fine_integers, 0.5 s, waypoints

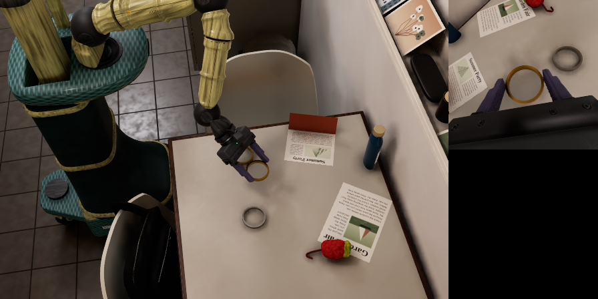R 480 -399 74, 55 -50 -67, -68 -73 -1, 69. Camera 351 -1184 1355, 3 56 -83, 99 -14 -6
48018,-39940,7400,24509,-9695,10929,6880

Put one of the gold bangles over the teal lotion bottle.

63857,-39364,16842,26127,-6973,11553,5900
